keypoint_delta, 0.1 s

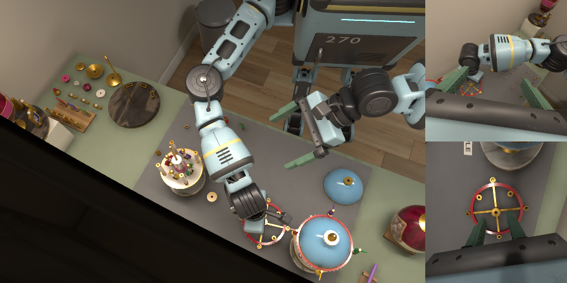R 51 986 189, 19 98 -2, -14 1 -99, 42. L 94 685 304, -75 64 -16, -20 0 98, 110. Base. Camera 1051, -9 91 41, 100 9 0

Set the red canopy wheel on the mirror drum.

R504500497502500503509500502 L500500500 B500500500
